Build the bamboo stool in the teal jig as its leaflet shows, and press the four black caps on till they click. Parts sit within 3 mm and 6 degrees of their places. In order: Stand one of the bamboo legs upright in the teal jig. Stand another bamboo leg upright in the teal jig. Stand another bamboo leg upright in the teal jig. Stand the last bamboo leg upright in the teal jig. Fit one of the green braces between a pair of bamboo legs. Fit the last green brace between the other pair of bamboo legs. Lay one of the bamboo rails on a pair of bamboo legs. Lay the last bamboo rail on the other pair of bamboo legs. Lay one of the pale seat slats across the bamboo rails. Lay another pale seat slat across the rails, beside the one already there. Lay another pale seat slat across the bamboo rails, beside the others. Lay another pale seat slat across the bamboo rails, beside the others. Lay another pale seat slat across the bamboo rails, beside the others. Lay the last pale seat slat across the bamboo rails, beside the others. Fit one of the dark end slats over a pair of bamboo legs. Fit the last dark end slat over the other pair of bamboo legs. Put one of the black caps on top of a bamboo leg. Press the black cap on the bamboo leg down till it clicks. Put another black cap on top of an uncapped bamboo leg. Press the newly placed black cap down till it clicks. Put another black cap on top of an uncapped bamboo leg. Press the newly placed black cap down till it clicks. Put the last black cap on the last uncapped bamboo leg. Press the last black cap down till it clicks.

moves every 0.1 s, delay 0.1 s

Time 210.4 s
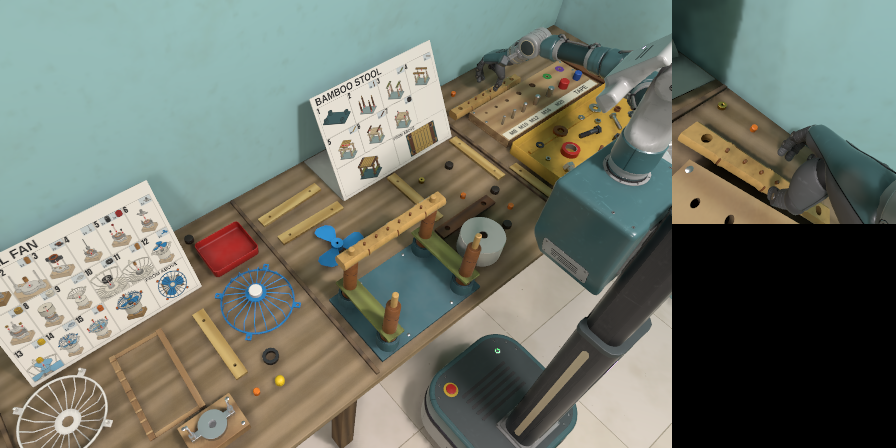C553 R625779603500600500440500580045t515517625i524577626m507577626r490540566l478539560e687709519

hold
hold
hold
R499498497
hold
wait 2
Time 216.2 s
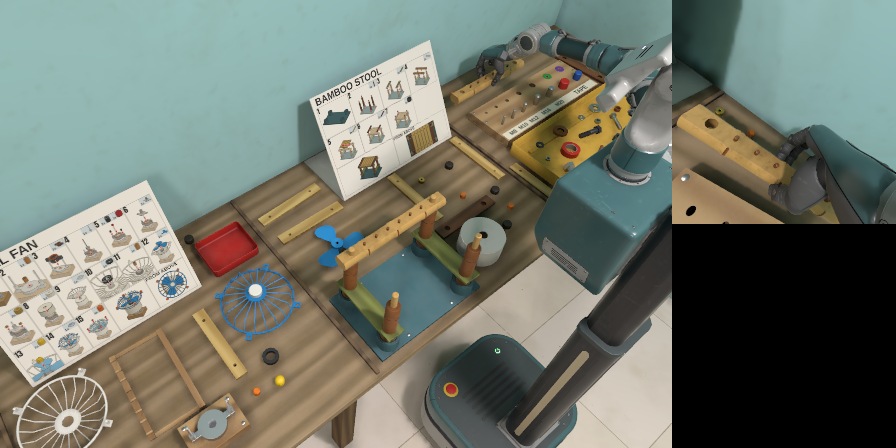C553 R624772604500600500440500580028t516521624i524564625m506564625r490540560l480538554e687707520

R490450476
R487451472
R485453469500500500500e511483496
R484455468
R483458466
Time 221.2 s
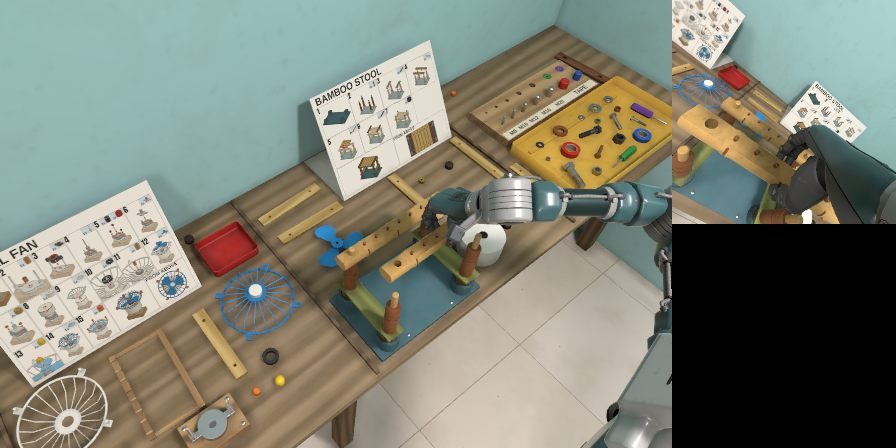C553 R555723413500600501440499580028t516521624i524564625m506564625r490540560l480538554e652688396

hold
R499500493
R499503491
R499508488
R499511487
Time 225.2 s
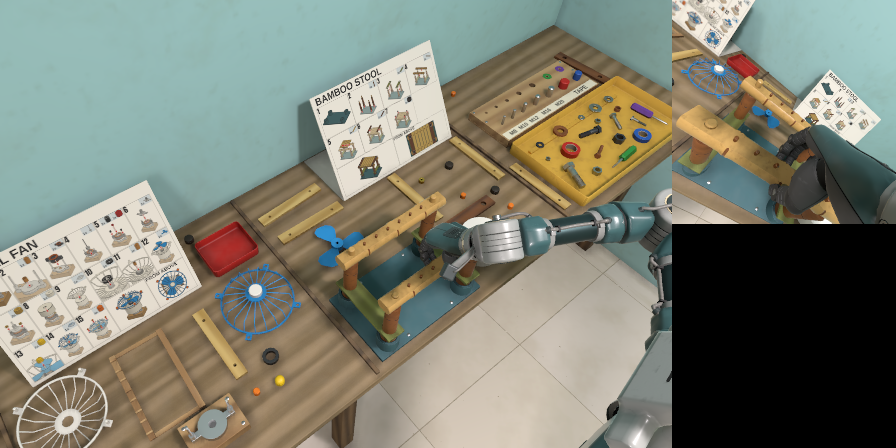C553 R555743407501600501441500580028t515521624i524564625m506564625r490540560l480538554e652695397

R500505498
R499505498
R499505499
R500505499e502498500
R500504498
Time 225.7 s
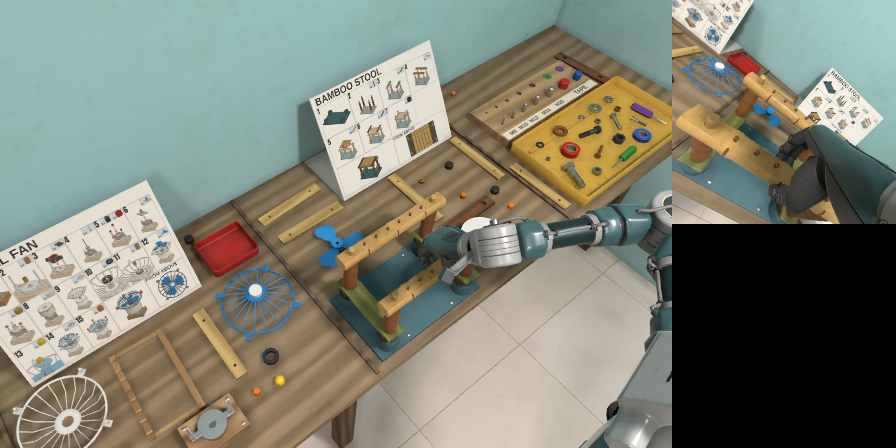C553 R555746407501600501441500580028t515521624i524564625m506564625r490540560l480538554e651696397

R500499498
R500499499
hold
hold
hold
hold
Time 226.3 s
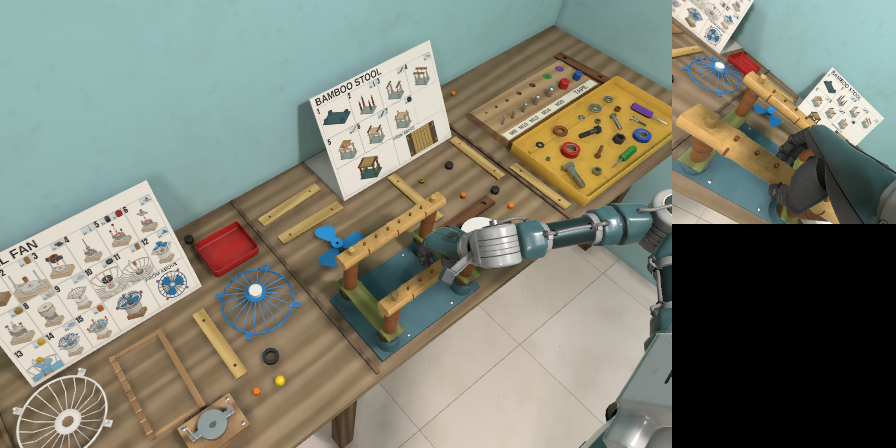C553 R555746407501600501441500580028t515521624i524564625m506564625r490540559l479538554e652696397

Rt502527492i498486495m499487494l499500500
Rt501510498i499495499m500495498l499500500
Rt500499500i500501500m500501500l501500500
Rt500499500l501500500
Rt500499500i500502500m500502500
Rt500499500i500502500m500502500
Rt500496500i500506500m500506500r500500501l501500501
Rt500495500i500509500m500509500r500500503l501500502
Rt500498500r500500504
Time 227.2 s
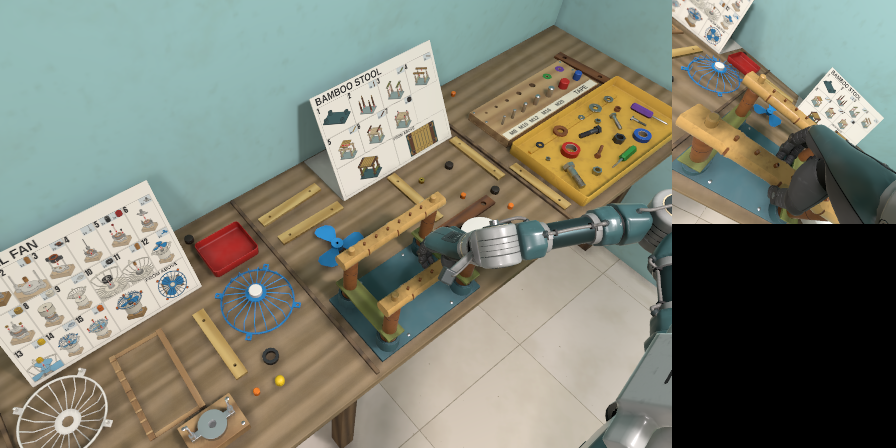C553 R555746407501600501441500580038t515517624i524570625m506570625r490540560l479538555e652696397

Rt500501500r500500504l500500502
Rr500501503
Rr500500502l500500501
Rt500501500r500500502l500500501
Rl500501501
hold
Rl500501501e502496499
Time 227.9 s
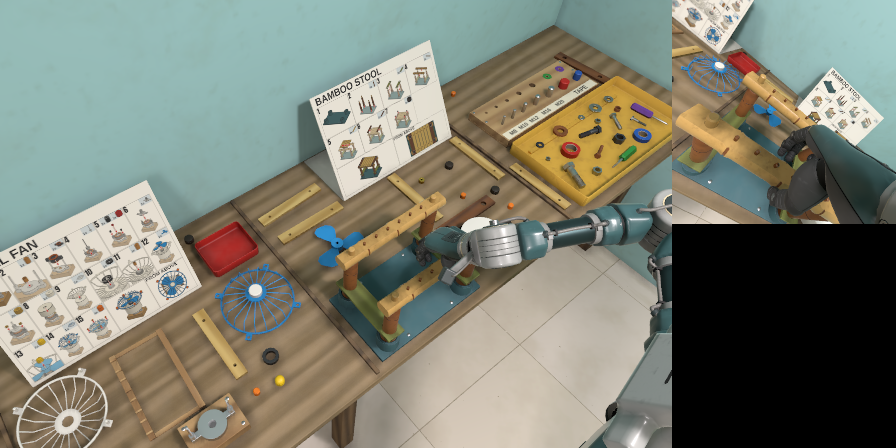C553 R555746407501600501441500580044t515517624i524576625m506576625r490540565l479538558e652696397

R500496499
R500491499l500500501
R500486499500498500500
R499479500500496500500
R499477502500493500500
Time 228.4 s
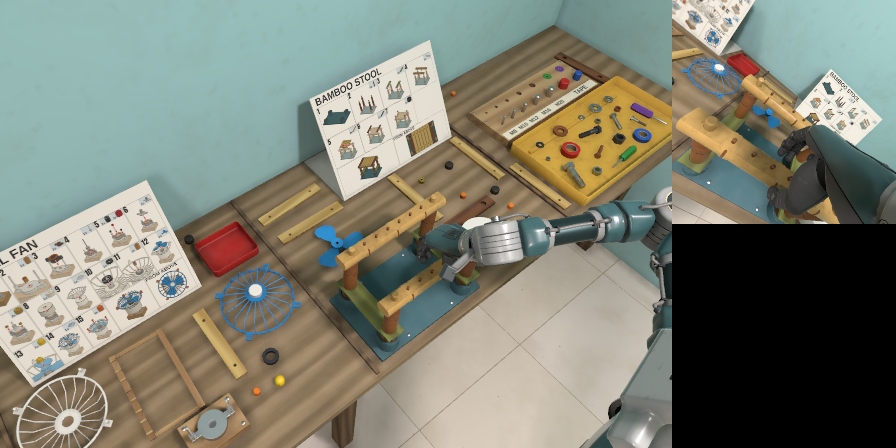C553 R555741407501600501439500579044t515517624i524576625m506576625r490540566l478539559e652693397

R499478503500490500500
R498484506500487500500
R498491507500484500500
R498495508500482500500
R498496507500482500500
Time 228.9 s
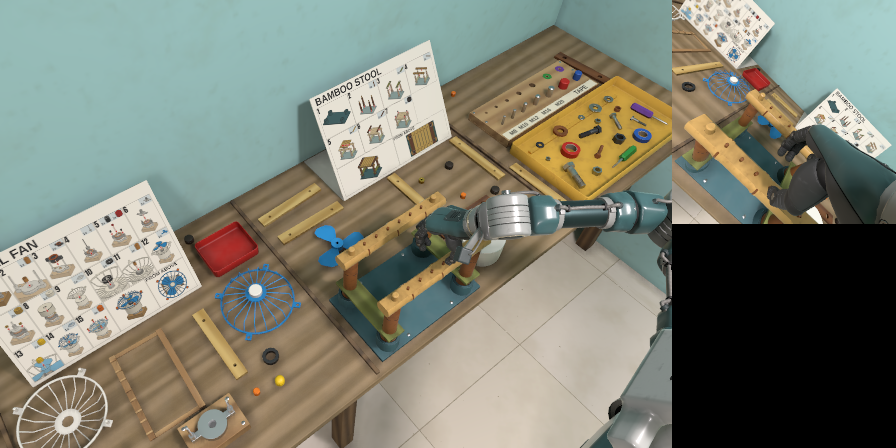C553 R554733410501600501425500566044t515517624i524576625m506576625r490540566l478539559e655691396

R498496507500482500500
R498496508500482500500
R498496508500482500500
R497495508500482501500
R497495507500483501500e498498500
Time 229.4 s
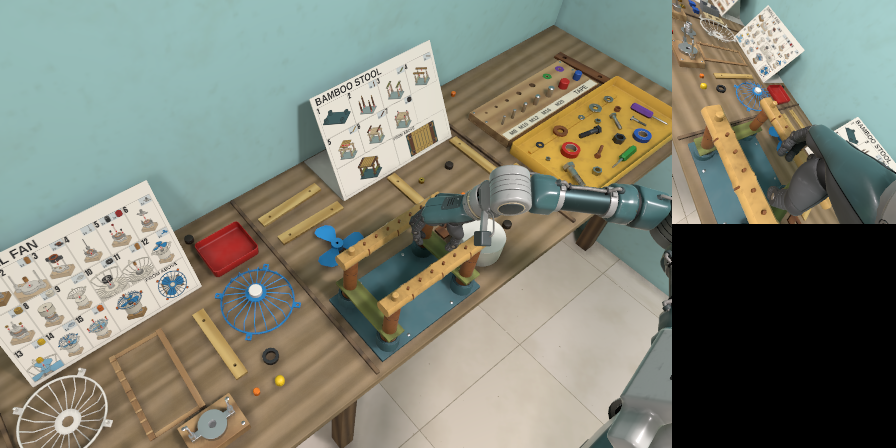C553 R553731415501600501407501537044t515517624i524576625m506576625r490540566l478539559e656691395

R498496505500486500500
R499497503500490500500
R499498501500494500500
R500499500500497500500
hold
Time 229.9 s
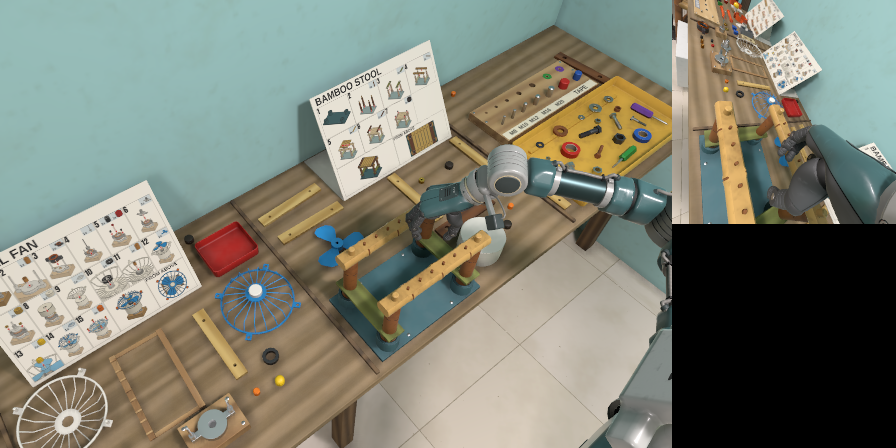C553 R552730418500600501401500514044t515517624i524576625m506576625r490540566l478539559e655691396

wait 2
Ri500502500
Rt499494501i498508502m499491496
Rt500484502i496519502m499478482
Rt500477500i494521500m499470463
Rt500477498i494520497m500477459
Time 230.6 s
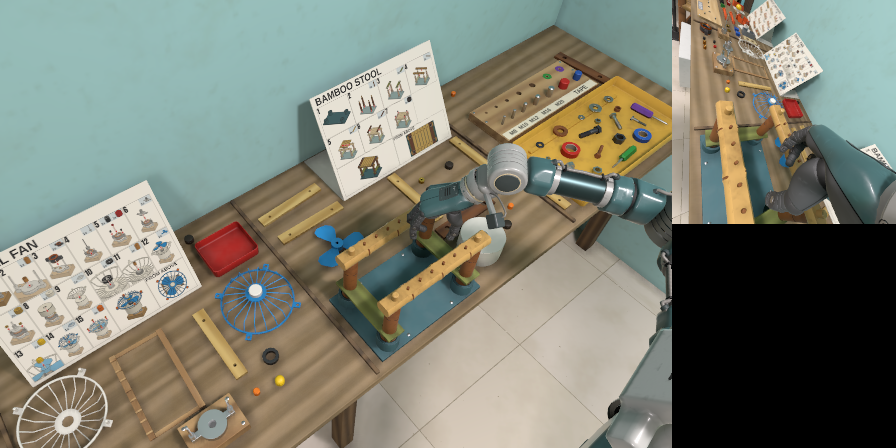C553 R552730418500600500401500514056t515502626i520594627m505553606r490540566l478539559e655691396

Ri495512497m501490469
Rm501498488
Rm501500495
Rm500500497
hold
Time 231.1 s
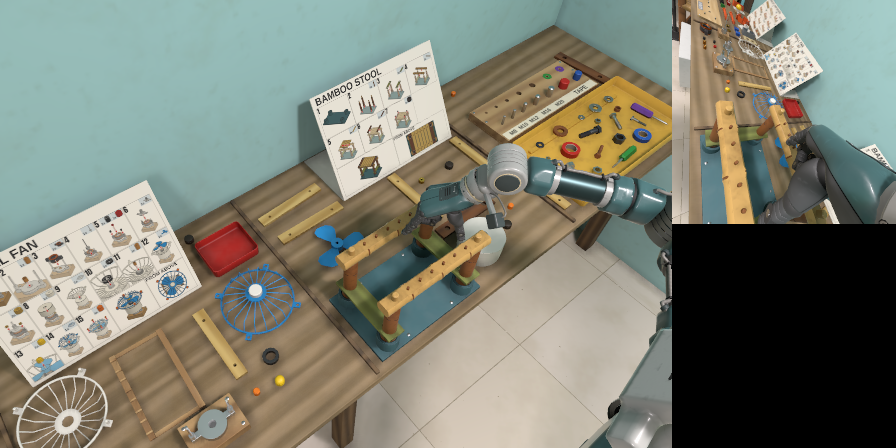C553 R553730418500600500401500514071t515488623i516604624m506543576r490540566l478539559e655691396

B502498500
B508493500
B516484500
B526475500
B534467500
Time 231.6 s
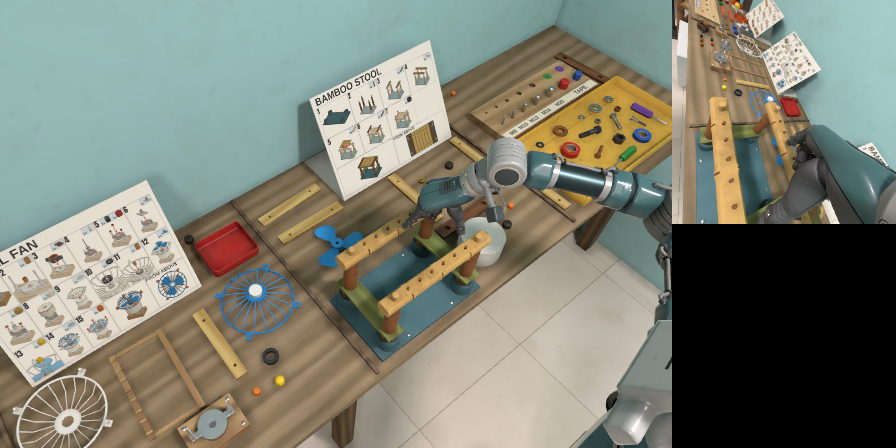C553 R553729424500600501401500514071t515488623i516604624m506543574r490540566l478539559e655691400

B540461500
B544457500
B546456500
B546456499
B544457500
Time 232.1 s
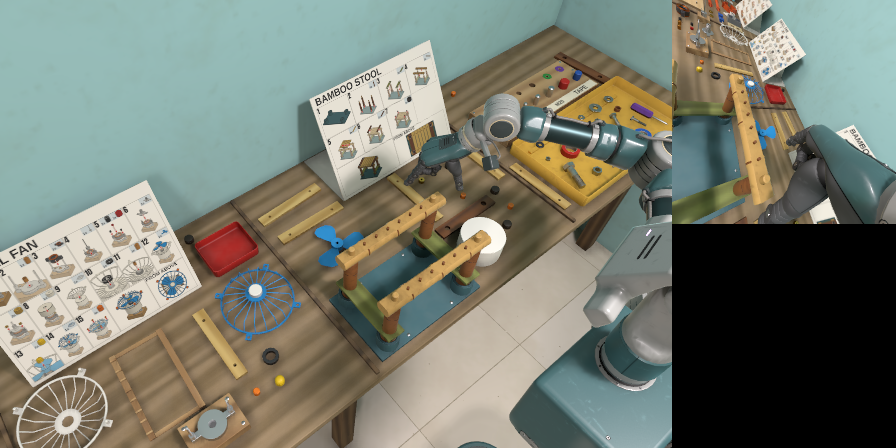C553 R557730459500600500401500514071t515488623i516604624m506543574r490540566l478539559e659691437

B541461500
B535466500
R499499497 B528473499
B519481500
B510490500
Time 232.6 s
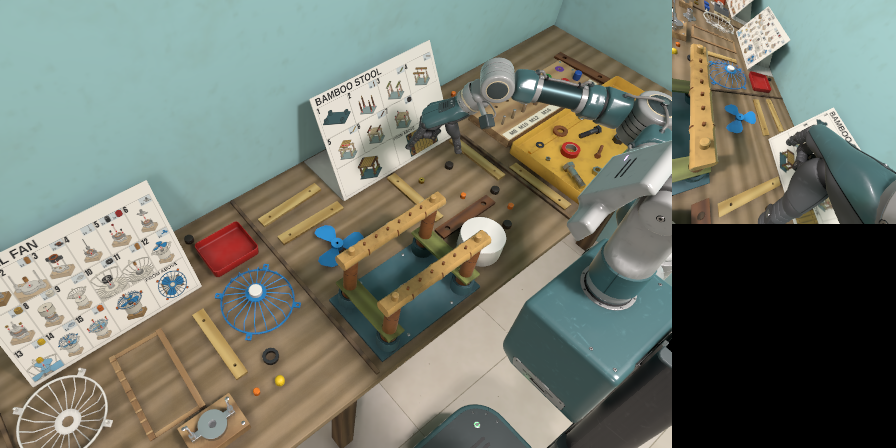C553 R560730483500600500401500514071t515488623i516604624m506543574r490540566l478539559e662691458

hold
hold
hold
hold
hold
